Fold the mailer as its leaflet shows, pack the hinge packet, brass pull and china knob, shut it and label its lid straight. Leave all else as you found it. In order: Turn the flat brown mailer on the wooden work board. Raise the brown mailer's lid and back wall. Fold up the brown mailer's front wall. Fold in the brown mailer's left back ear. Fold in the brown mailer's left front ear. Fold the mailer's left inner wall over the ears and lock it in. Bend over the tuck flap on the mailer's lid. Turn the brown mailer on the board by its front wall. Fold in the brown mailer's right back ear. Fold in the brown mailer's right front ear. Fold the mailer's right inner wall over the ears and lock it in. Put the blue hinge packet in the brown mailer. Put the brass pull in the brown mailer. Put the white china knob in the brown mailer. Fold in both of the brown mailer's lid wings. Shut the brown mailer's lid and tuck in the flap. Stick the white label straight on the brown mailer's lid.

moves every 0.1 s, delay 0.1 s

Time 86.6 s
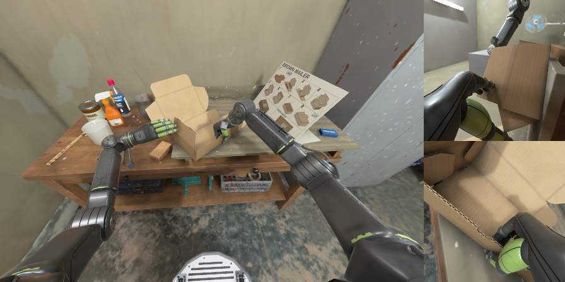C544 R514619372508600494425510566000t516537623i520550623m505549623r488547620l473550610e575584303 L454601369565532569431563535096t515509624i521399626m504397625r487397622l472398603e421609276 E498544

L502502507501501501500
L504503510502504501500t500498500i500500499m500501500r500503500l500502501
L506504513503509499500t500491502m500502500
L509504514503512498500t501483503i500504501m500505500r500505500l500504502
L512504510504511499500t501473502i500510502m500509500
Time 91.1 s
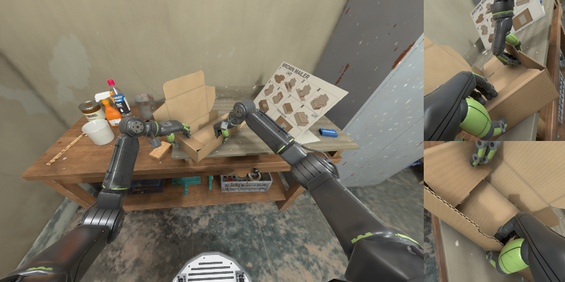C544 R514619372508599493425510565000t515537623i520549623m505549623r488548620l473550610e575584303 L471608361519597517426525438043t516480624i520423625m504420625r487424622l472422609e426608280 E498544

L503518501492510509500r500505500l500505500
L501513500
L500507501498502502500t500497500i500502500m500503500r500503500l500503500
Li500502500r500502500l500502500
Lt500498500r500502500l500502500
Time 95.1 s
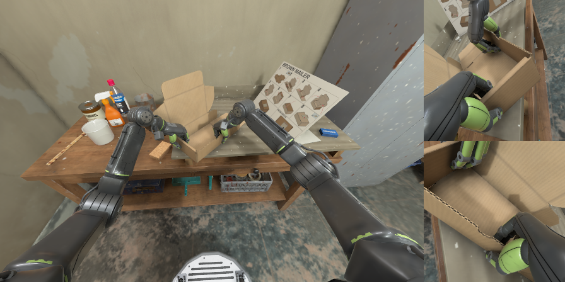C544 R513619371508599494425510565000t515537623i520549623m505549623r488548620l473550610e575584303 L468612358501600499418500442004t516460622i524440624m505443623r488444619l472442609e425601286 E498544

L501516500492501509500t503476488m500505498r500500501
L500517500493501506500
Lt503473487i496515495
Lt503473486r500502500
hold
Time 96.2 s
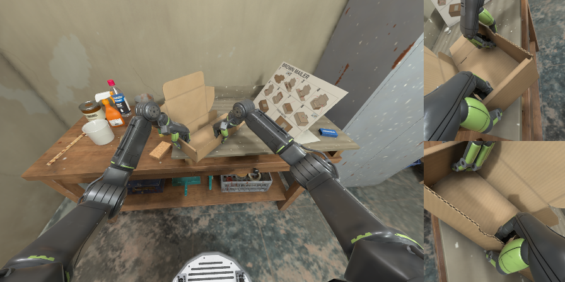C544 R513619372508600494425510565000t515538623i520550623m505550623r488549621l473550610e574584303 L469613359494599492418490443005t515462622i521441624m504443623r488446620l472442609e427598290 E498544

L501513502t500503500i500496500m500496500r500495500l500496500
L502509503t500503500i500495500m500495500r499494500l500495500
L503502503l500496500
L503495503i500499500
L502485503i500502500
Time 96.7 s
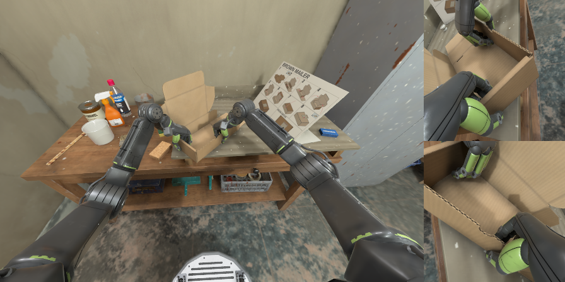C544 R513619372508599494425510565000t515537623i520549623m505550623r488549620l473550610e574584303 L470615359492599490419488443015t515467623i521436624m504438623r487440620l472437609e428598290 E498544

L501474503
L501467503
L501464502t500498499
L499463502499499499500
R503515497498502499500 L496467502497497496500t500502500i500496501m500496502r500493501l500493500
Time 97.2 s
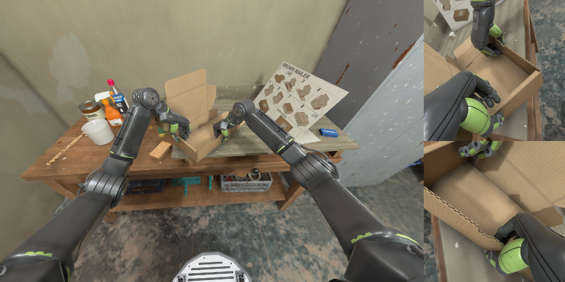C544 R513619372508600494425510565000t515538623i520550623m505550623r488549621l473550610e574584303 L470598359493599490419489443014t515467622i521438624m504438623r487440620l472437609e429589295 E498544

R503502493498505499500 L491476501494494492500t500506501i500495501m500495502r500492501e494487505
R503494489498509499500 L488484501492492488500t500507502m500495502e488491501
R500494484499514500500 L486487499492491487500i500497501m500497501e487495498
R498494480501518500500 L485488496492490487500e486497497
R497497479501519500500 L485490496491490487500i500499500e485497496
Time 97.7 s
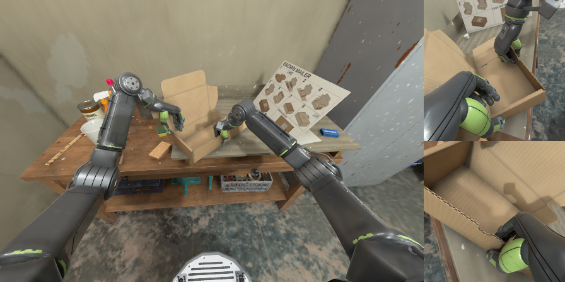C544 R513617364507599491439512579000t515539622i520552624m505551624r487550621l473550610e578586299 L464588357516596477426496433027t515474624i521432626m504433625r487432621l472430609e423585294 E498544

R497500483500517500500 L486491498491491487500m500499500
R498505489499512500500 L486491499492491487500
R498509494500506500500 L486492499492491487500
R499512497500502500500 L487492498491491487500
R500514497 L487492498491491488500
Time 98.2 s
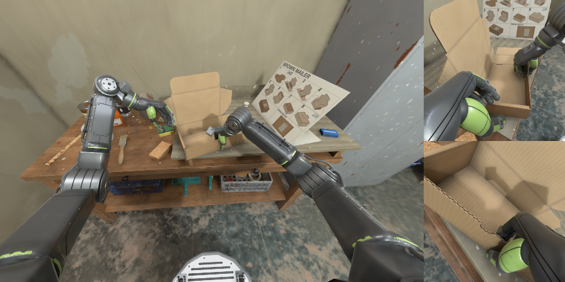C544 R512618360504599491455510589000t515539622i520551624m505551624r488550621l473550610e579590297 L457583357543584467439501421028t515474624i521432625m504432625r487432621l472430609e418586292 E498544

R500514497 L486492499492490488500
R500514497498500499500 L486493500491490487500
L486493499491491487500
L489493499493493489500
L494496499496496494500
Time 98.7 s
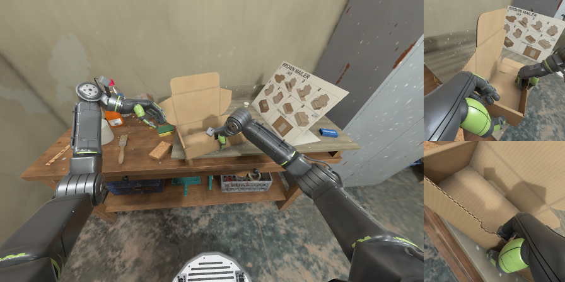C544 R512619360504600491455510589000t515539622i520551624m505551623r488549621l473550610e579590298 L451579357567566465453500412028t515474624i521432625m504432625r487432621l472430609e416588290 E498544

L499499500
hold
L501500500
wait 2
L501499499
L502498498
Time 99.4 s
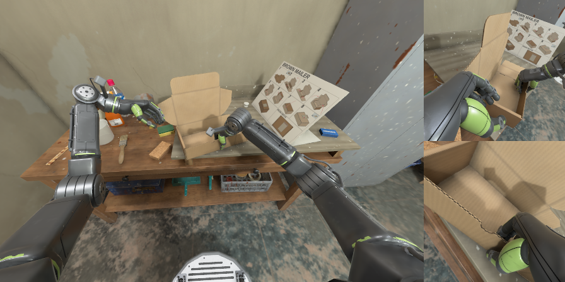C544 R512619360504600491455510589000t515539622i520551624m505551623r488549621l473550610e579590298 L451578357568564464454500411028t515474624i521432625m504432625r487432621l472430609e416589290 E498544

hold
hold
hold
R500515497 L497492508500495495500
R500517497 L493485516501490489500
L492482518501488486500
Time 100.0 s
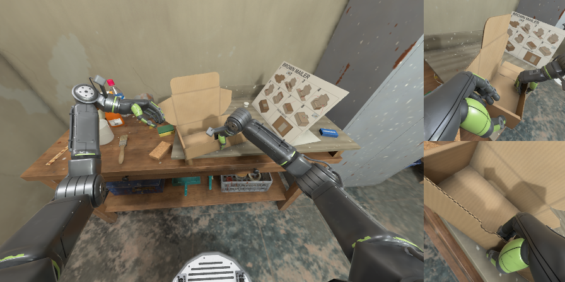C544 R512619361504600491455510589000t515539622i520551624m505551623r488549621l473550610e579590298 L450576359573561468458502409028t515474624i521432625m504432625r487432621l472430609e416589290 E498544

L493482518500488486500
L493482518500488487500
L493483518500488487500
L493484518500489486500
L494483518500489486500
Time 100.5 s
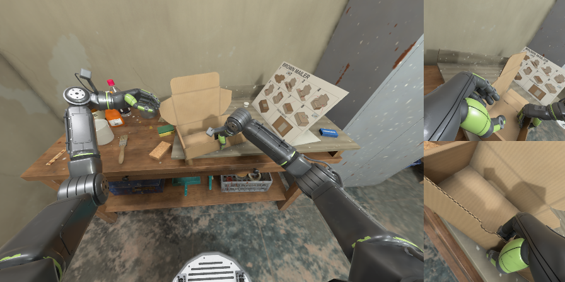C544 R512619361504600491455510589000t515539622i520551624m505550623r488549621l473550610e579590298 L447565369591539487481511402028t515474624i521432625m504432625r487432621l472430609e418590291 E498544

L496482518500488487500
L499482519500488488500
L514483521501491490500
L528484522501494493500t500495500i500504500m500505500r500505500l500505500
L531489517
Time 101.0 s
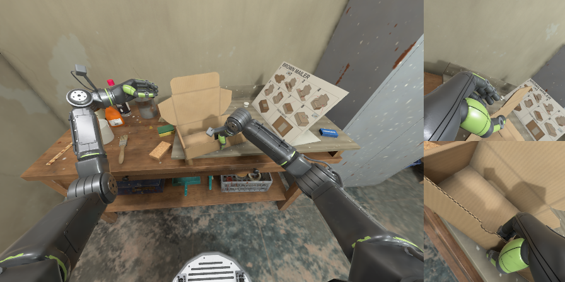C544 R512619361504600491455510589000t515539622i520551624m505550623r488549621l473550610e579590298 L450555380598518505502513401027t515474624i521432625m504432625r487432621l472430609e426590293 E498544

L527496512i500505500m500505500e509497505
L522499510t500497499i500502499m500501499e502498502
L519500509t501489497i500506499m500503499e499497501
L518500508t500497500i500502500m500501500e500497502
L518500507t500492498i500504499m500503499e503498502
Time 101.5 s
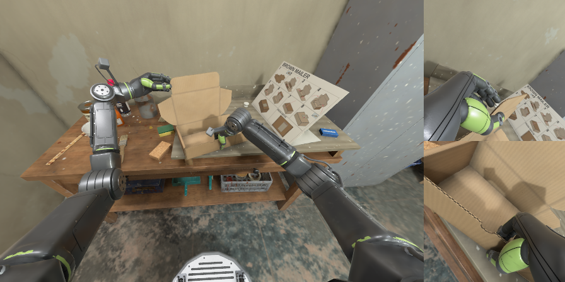C544 R512619361504600491455510589000t515539622i520551624m505550623r488549621l473550610e579590298 L463553386598517506504513401011t516464623i521439625m504438625r487437621l472435609e428588295 E498544

L512501505t499506502i500498501m500499501
hold
hold
Lt500497500i500505500m500505500r500505500l500505500
Lt500495500
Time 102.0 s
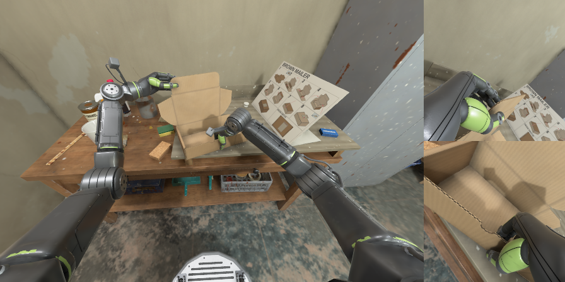C544 R512619361504600491455510589000t515539622i520551624m505550623r488549621l473550610e579590298 L467553388598516506504513401016t515468624i521438626m504437626r487437621l472435609e429588296 E498544

Lt500495500i500506500m500506500r500505500l501505500
Lt500496500i500505500m500505500r500505500l501505500
Lt500496500i500505500m500505500r500505500l500505500
Lt500501500i500501500m500506500r500505500l500505500
Lt501488496i499507497m500502498r500506500l500506500
